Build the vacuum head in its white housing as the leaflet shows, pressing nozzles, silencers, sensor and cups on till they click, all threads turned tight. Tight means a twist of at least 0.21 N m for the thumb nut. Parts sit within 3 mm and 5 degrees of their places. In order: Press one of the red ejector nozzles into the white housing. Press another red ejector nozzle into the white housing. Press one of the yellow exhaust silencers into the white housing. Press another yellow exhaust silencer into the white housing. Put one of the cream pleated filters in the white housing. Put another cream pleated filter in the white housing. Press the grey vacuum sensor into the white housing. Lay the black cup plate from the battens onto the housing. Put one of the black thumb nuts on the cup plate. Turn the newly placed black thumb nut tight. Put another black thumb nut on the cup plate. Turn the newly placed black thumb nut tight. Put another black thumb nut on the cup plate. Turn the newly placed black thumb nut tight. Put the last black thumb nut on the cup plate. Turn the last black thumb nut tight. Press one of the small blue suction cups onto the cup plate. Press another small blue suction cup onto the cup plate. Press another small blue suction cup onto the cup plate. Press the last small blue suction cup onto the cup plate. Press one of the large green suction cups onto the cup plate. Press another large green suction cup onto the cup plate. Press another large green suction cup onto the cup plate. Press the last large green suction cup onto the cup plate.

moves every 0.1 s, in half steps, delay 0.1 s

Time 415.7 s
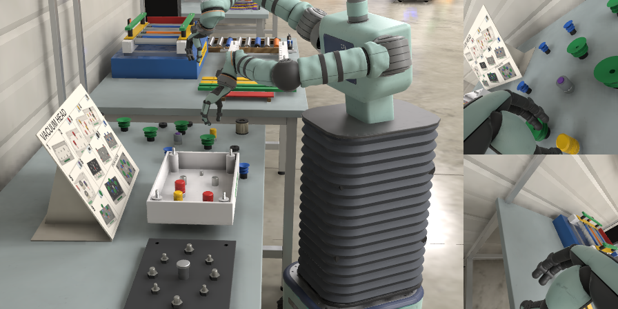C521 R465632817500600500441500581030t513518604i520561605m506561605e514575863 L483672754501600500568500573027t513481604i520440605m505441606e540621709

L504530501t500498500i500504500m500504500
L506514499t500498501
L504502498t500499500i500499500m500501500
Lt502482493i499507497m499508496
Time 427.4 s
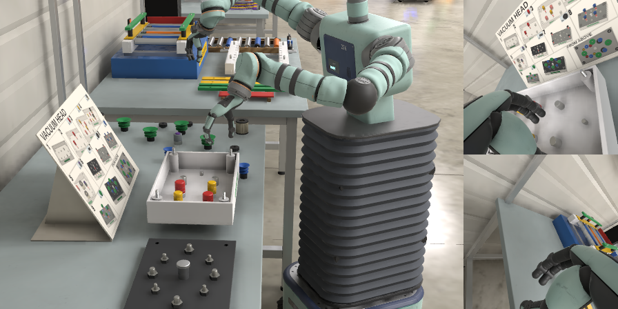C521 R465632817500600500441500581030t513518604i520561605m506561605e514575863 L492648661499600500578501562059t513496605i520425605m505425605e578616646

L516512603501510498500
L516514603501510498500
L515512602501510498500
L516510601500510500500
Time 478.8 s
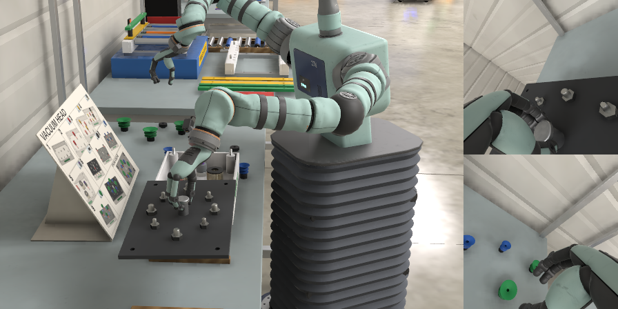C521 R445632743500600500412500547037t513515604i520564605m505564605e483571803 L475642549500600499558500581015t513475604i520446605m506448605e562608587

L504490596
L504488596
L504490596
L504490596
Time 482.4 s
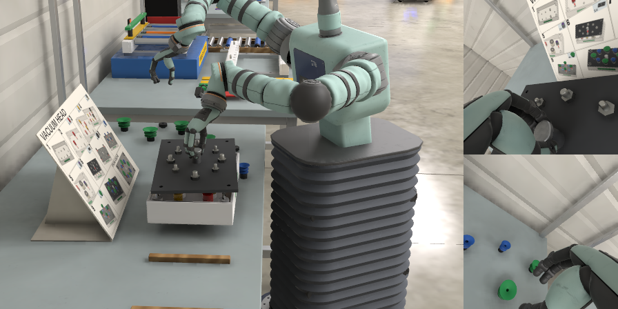C521 R445632743500600500412500547037t513515604i520564605m505564605e483571803 L477648629498600499554502584015t513475604i520446605m505448605e543603596

L503492500500502500500
hold
L503494502500502500500
L503494502500502500500t500485495
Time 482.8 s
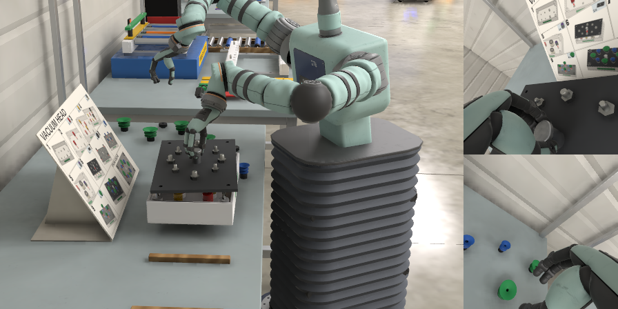C521 R445632743500600500412500547037t513515604i520564605m505564605e483571803 L477648628498600499555502583015t513475604i520446605m505448605e544604595

L503496502500502500500
L503496502500502500500
L503496502500506500500
L503494500500510500500
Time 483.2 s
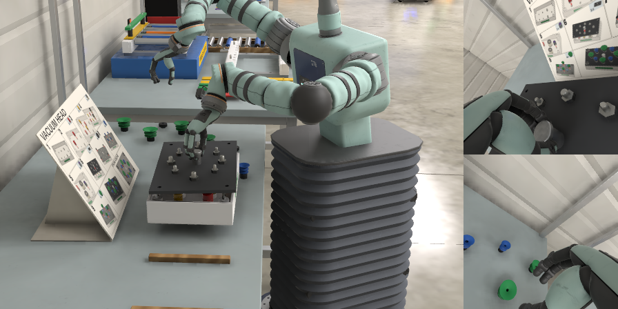C521 R445632743500600500412500547037t513515604i520564605m505564605e483571803 L477649629499600499557502582015t512475604i520446605m505448605e544605595

L503492500500510500500
L504490501502510501500
L503492502502512501500
L503492502499510502500
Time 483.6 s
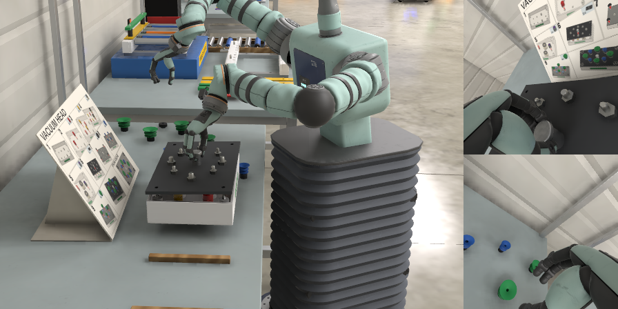C521 R445632743500600500412500547037t513515604i520564605m505564605e483571803 L477649629498600500563501577015t512475604i520446605m505448605e546607594

L502492501499500502500
L503494502499492502500
L503494502497492500500
L503496502497494500500
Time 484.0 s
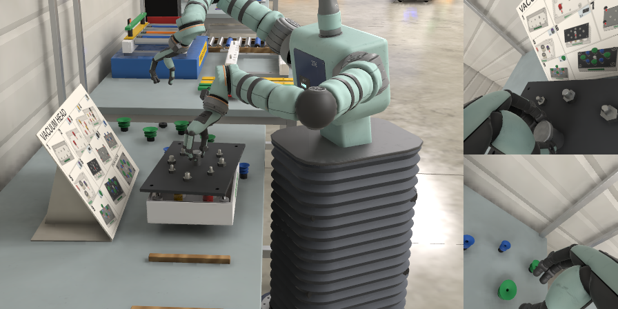C521 R445632743500600500412500547037t513515604i520564605m505564605e483571803 L477650629498600498563503578014t511474604i520447605m505448605e546606594

L503498502499496502500
L503498502
hold
hold
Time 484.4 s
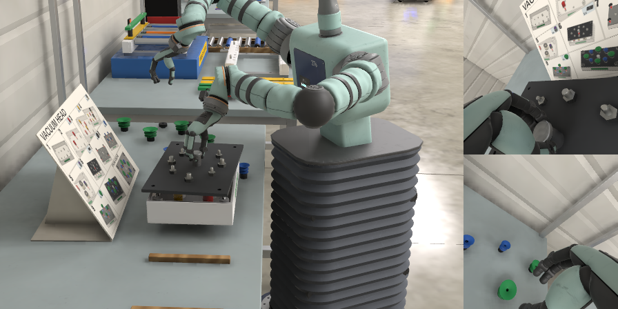C521 R445632743500600500412500547037t513515604i520564605m505564605e483571803 L477650629497600498561504579014t511474604i520447605m505448605e545606595

L503492502
L504486501
L503482500
L502478501t503485495i499510497
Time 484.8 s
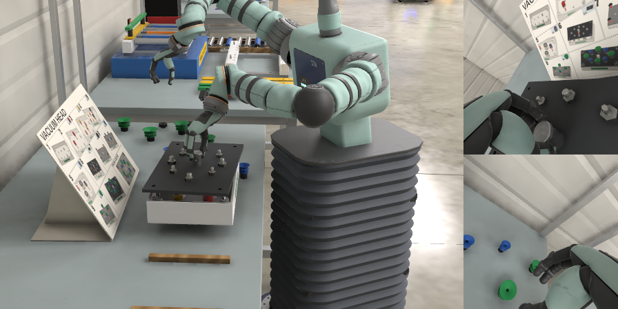C521 R445633743500600500412500547037t513515604i520564605m505564605e483571803 L477649629497600498561503579014t511474604i520447605m505448605e545606594

L503482502
hold
hold
hold
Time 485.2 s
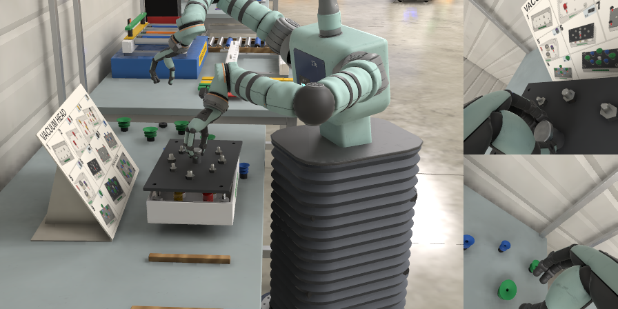C521 R445632743500600500412500547037t513515604i520564605m505564605e483571803 L477648629497600498561503579014t512475604i521447605m505448605e545605594

L503490502499500502500
hold
L503492502498502503500
L503494502496502505500
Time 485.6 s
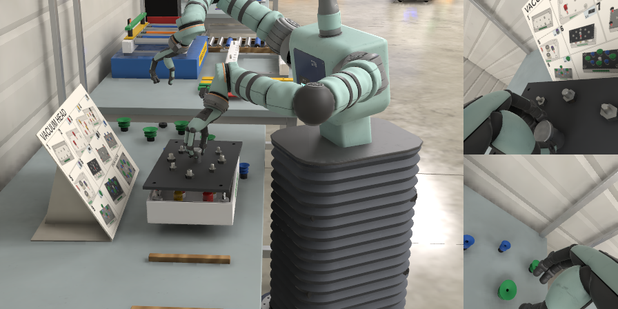C521 R445632743500600500412500547037t513515604i520564605m505564605e483571803 L477648629496600497561505579014t512475604i521447605m505448605e545605594

hold
L503492502498500503500
L503494502
L503496502
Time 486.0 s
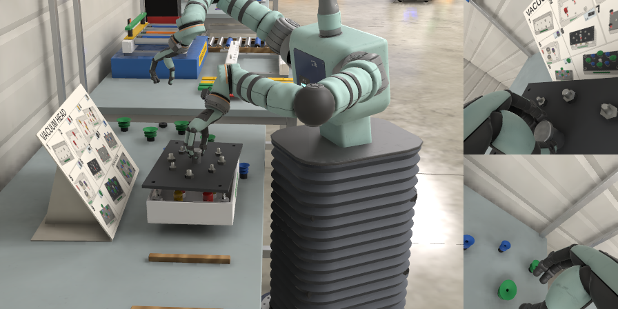C521 R445632743500600500412500547037t513515604i520564605m505564605e483571803 L477648629494600495562508578014t512475604i521447605m505448605e545605594

L503496502500496500500
L503494502500490500500
L503492502500488500500
L503492500499488502500
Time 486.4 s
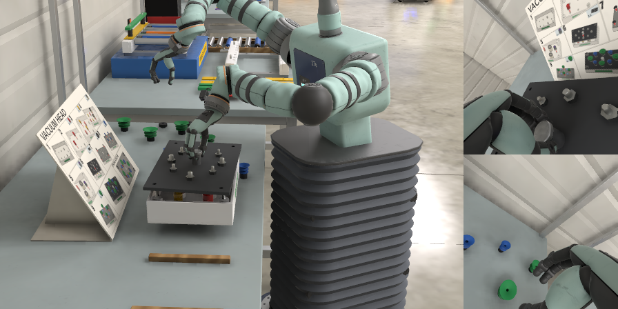C521 R445632743500600500412500547037t513515604i520564605m505564605e483571803 L477649629495600495557507582014t512475604i521447605m505448605e544605595

L503490500499490502500
L503490502500492500500
L503492502500500500500e500512500
L502494501502508501500t503485495i497511496e505520496
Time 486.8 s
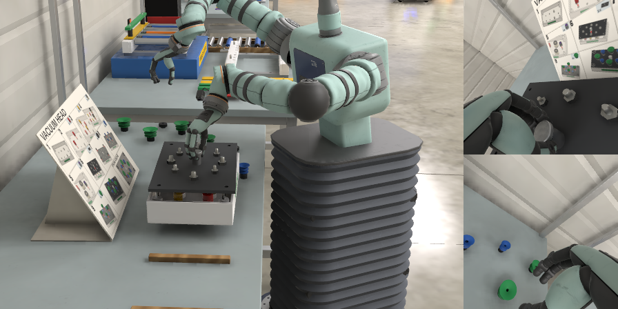C521 R445632743500600500412500547037t513515604i520564605m505564605e483570803 L477649629495600494553508584014t512475604i521447605m505449605e543604596

L503496500503508500500
L503498500502506497500
L502496501
L503498502
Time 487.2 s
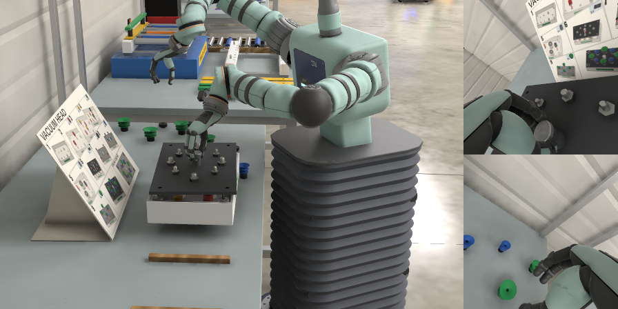C521 R445632743500600500412500547037t513515604i520564605m505564605e483571803 L477650629496600496557505582014t513475604i520447605m505449605e544606595

hold
hold
L503492502
L503486502m501506497
L503480500
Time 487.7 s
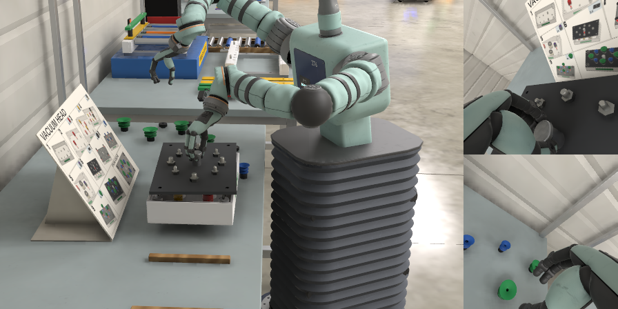C521 R445633743500600500412500547037t513515604i520564605m505564605e483571803 L477650629496600496557505582014t513475604i520447605m505449605e544606595

L503476500
hold
hold
hold
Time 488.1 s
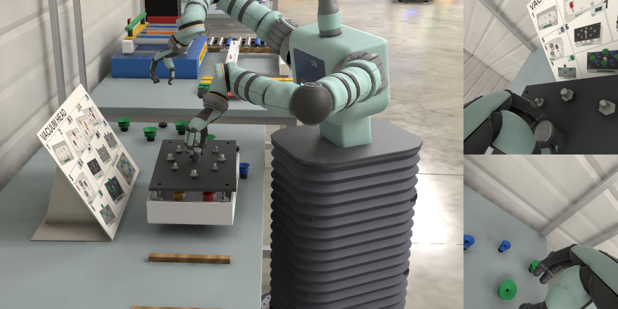C521 R445632743500600500412500547037t513515604i520564605m505564605e483571803 L477648629496600496557505582015t513475604i520447605m506449605e544605595

hold
L502492501502500501500
hold
L504492501502498501500t500484495m500506498
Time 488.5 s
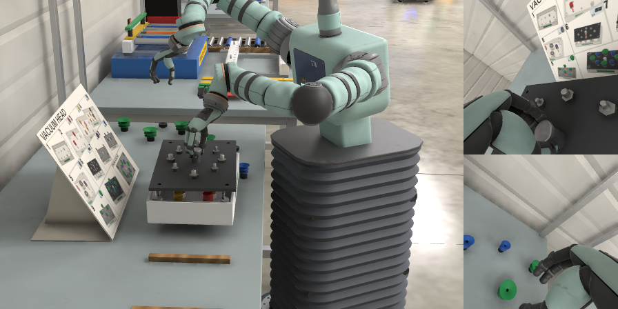C521 R445632743500600500412500547037t513515604i520564605m505564605e483571803 L477648629495600497557505582015t513475604i520447605m506449605e544605595

L506494499503498500500
L504494501503498500500
L503494500
L502494501
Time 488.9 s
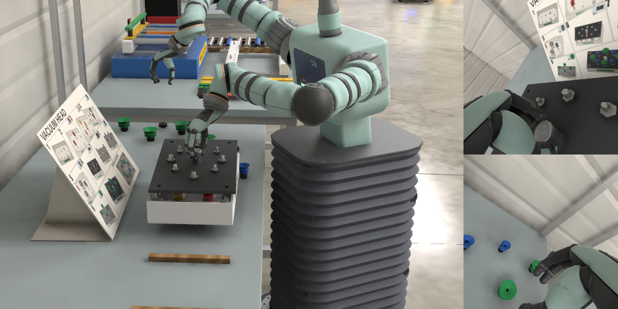C521 R445632743500600500412500547037t513515604i520564605m505564605e483571803 L477648629496600499556504583015t512475604i520447605m506448605e545605595

L503496502
L503496502500504503500
L504494501500510503500
L503492500500512500500
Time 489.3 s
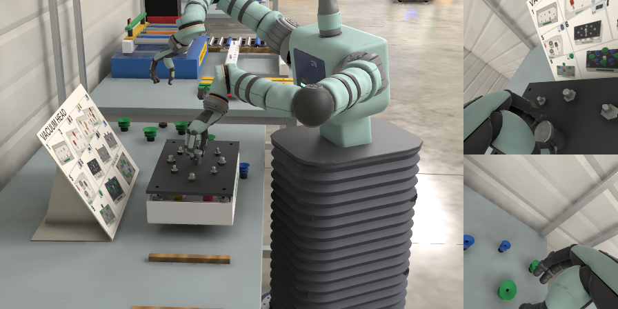C521 R445633743500600500412500547037t513515604i520564605m505564605e483571803 L477649629495600499558504582015t512475604i520447605m506448605e546607594

L502490501500512500500
L502492501500512500500
L503492502500510500500
L503492502499500502500
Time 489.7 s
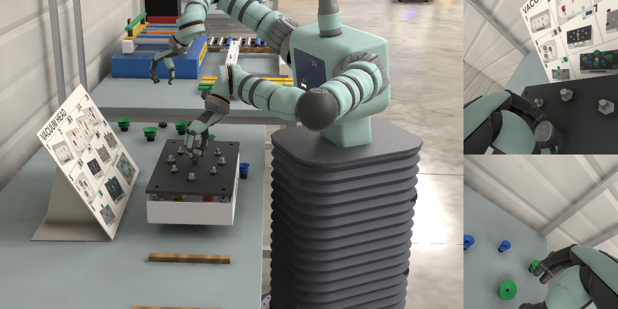C521 R445632743500600500412500547037t513515604i520564605m505564605e483571803 L477649628495600499565504576015t513475604i520447605m506449605e547608593

L503492502497492500500
L503494502497492500500
L502496504498494499500
L503498502
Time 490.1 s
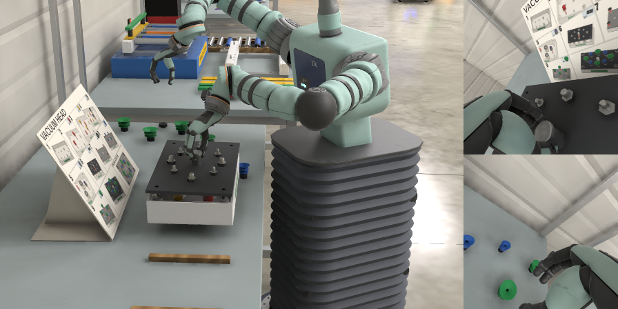C521 R445632743500600500412500547037t513515604i520564605m505564605e483571803 L477650629495600498562505579015t513475604i520447605m506449605e546607594

L502498501
hold
hold
hold
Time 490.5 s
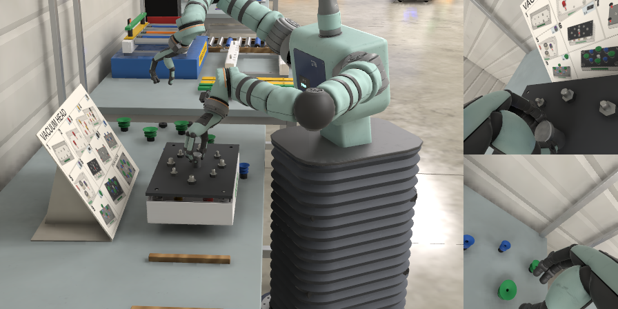C521 R445632743500600500412500547037t513515604i520564605m505564605e483571803 L477651629496600498561504579015t513475604i520447605m506449605e545608594

L503496502t501484495i499510497m499506497
L503500502
L503502502
L504504501
L504502501
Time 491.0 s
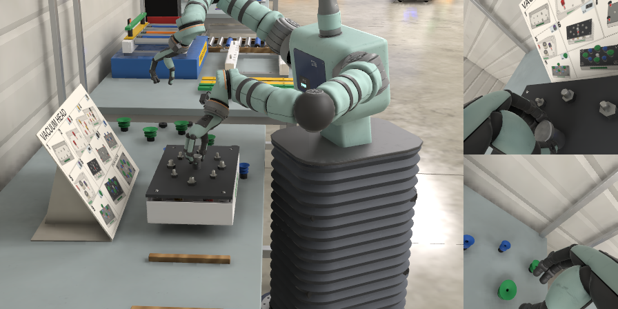C521 R445632743500600500412500547037t513515604i520564605m505564605e483571803 L477653629496600498561504579015t513475604i520447605m505449605e545609594

L502500501
L502498501
L503498502
hold
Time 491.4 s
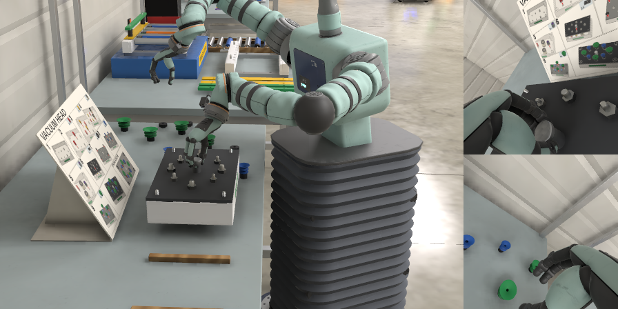C521 R445632743500600500412500547037t513515604i520564605m505564605e483571803 L477654629496600497561505579015t513475604i520447605m505449605e545610594

hold
L504500501t500492498i499505499m500503499
Lt500501500i500501500m500501500
Li500499500m500499500
Lt500502500i500499500m500498500
L502498501t500502500i500498500m500498500
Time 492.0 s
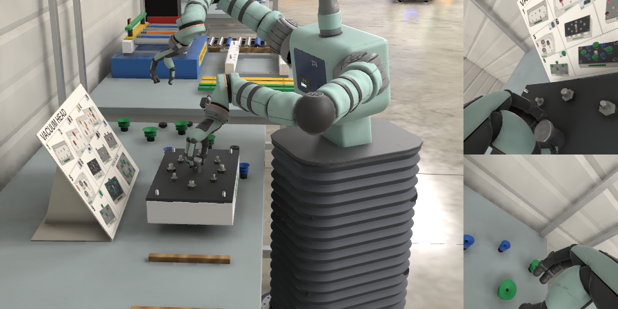C521 R445632743500600500412500547037t513515604i520564605m505564605e483571803 L477655629496600498561505579018t513477604i521445606m505447605e546610594

L502498501t500503500i500498500m500497500
Lt500508500i499492499m500490500
Lt500508500i499492499m500490500
hold
Li500497500
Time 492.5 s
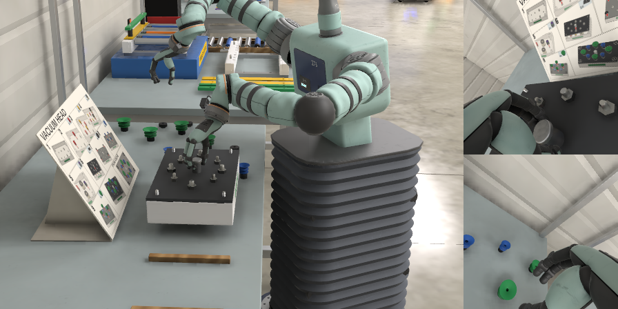C521 R445632743500600500412500547037t513515604i520564605m505564605e483571803 L477655629496600498561505579034t513484604i520437605m505437605e546610594

hold
hold
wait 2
L503484500
L502472501
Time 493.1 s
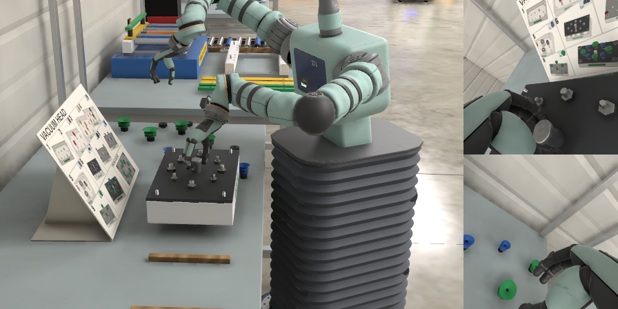C521 R445632743500600500412500547037t513515604i520564605m505564605e483571803 L477654629496600498561504579037t513486604i520435605m505436605e546610594

L504462505
L504458508498502499500
L505462519498504499500
L508474532500508500500t500503500i500498500m500497500
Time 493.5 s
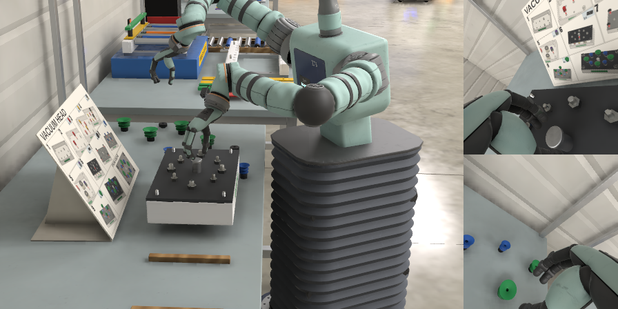C521 R445632743500600500412500547037t513515604i520564605m505564605e483571803 L478646631496600497562505578037t513486604i520435605m505436605e544604595

L512486557500514500500t500504500i500496500m500496500
L517494583501520498500i500497500e462500526
L520504599501522498500e454506533
L519512603501522498500e450506542
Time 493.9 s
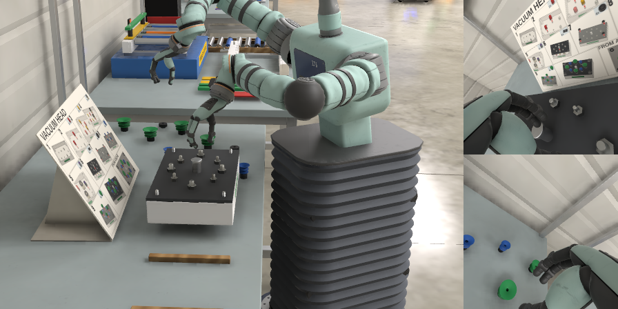C521 R445633743500600500412500547037t513515604i520564605m505564605e483571803 L481646647496600498572504569044t513489604i520432605m505432605e537603600

L521516604501522498500e448506548
L522516603501524498500e449510554
L522516603502524497500e449512557
L520516601502524497500e452514562
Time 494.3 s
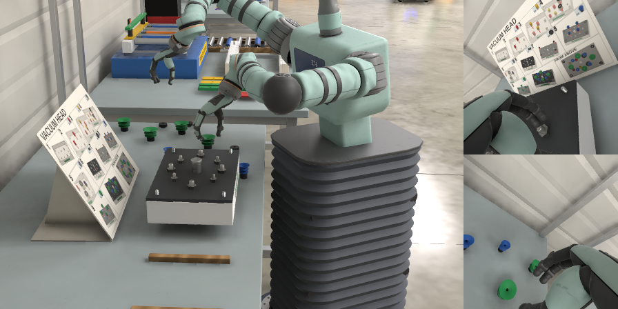C521 R445632743500600500412500547037t513515604i520564605m505564605e483571803 L485650670498600499583503555045t513489604i520432605m505432605e525604612

L522520600501524498500e454520566
L521526597501524498500e462528566
L519538583501522498500e472546556
L516546565501520498500
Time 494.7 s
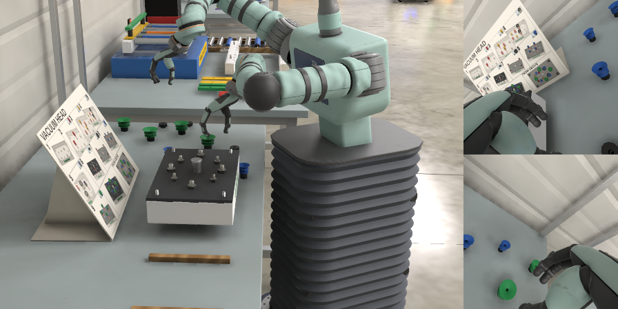C521 R445632743500600500412500547037t513515604i520564605m505564605e483570803 L488657691499600499592502540045t513489604i520432605m505432605e516609627

L509548537503516500500
L505544514503512500500
L504536501503508500500
R504496498 L504526498502506501500
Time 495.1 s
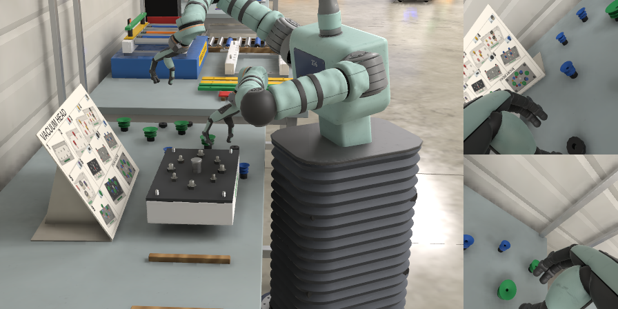C521 R445633743500600500412500547037t513515604i520564605m505564605e483570803 L489667697500600500595500531045t513489604i520432605m505432605e517620630

L503514500500504500500
hold
hold
hold
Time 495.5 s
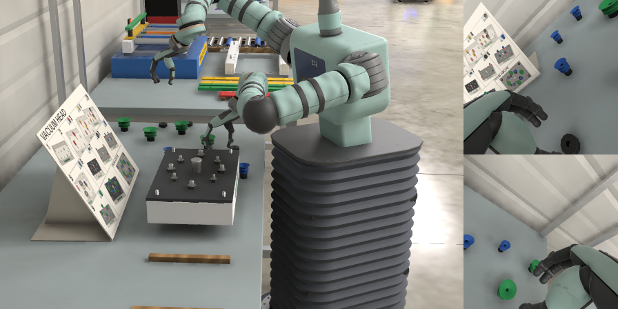C521 R445632743500600500412500547037t513515604i520564605m505564605e483570803 L489669697500600500596500529045t513489604i520432605m505432605e517622629

hold
hold
L502498497
L504498495
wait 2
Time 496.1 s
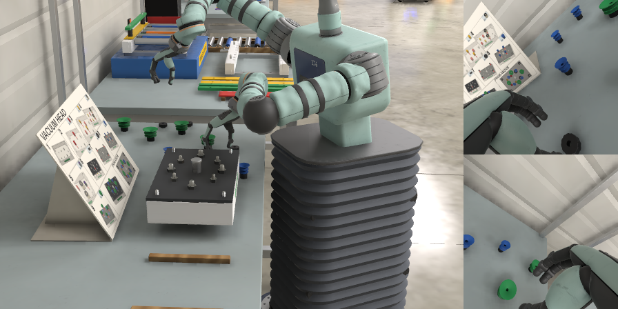C521 R445632743500600500412500547037t513515604i520564605m505564605e483570803 L489669696500600500596500529045t513489604i520432605m505432605e518623629

hold
L503508500
L502522501t500496500i500503500m500503500
L500542500t500491500i500508500m500508500e512544501
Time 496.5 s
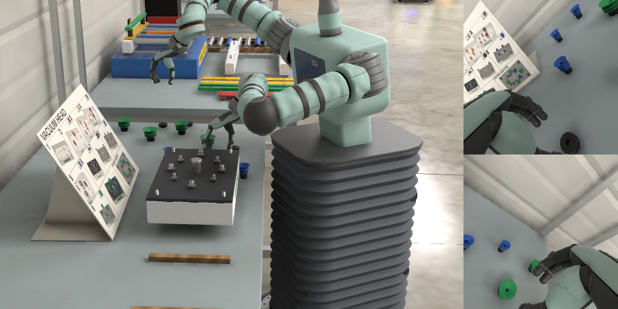C521 R445632743500600500412500547037t513515604i520564605m505564605e483570803 L489672696500600500596500529044t513489604i520433605m505432605e518625629

L500556500t500498500i500501500m500501500
L501548498t500494500i500502500m500502500
L503530500t500497500i500504500m500504500
L504512501t500496500i500505500
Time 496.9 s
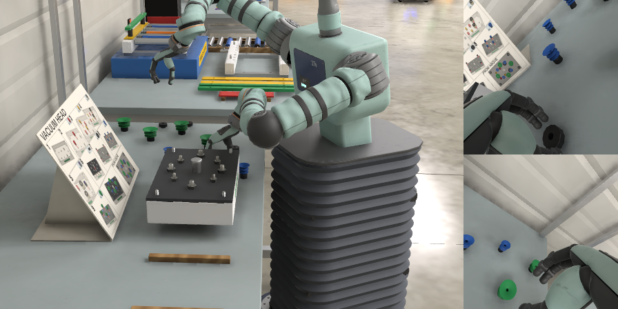C521 R445632743500600500412500547037t513515604i520564605m505564605e483571803 L489682696500600500596500529032t513482604i520437605m505437605e521633629

Lt500496500i500505500m500505500
Lt500498500i500501500m500501500
Lt500494499i499503500m500503499
L501498498t501491498i499504499m500504498
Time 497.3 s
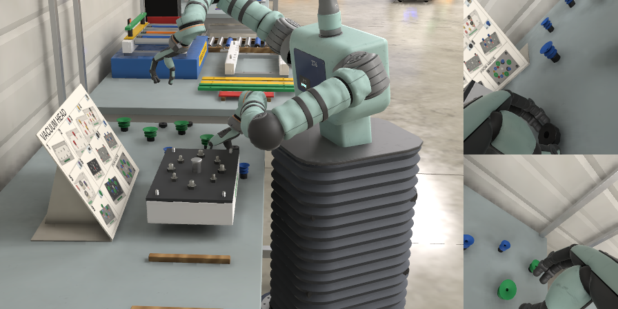C521 R445632743500600500412500547037t513515604i520564605m505564605e483571803 L489683697500600500596500529026t513479604i520441605m505441605e521634629

Lt500495499i500503499m500502499
Lt500495499m500502499
Lm500503500
Lt500494499i499503500
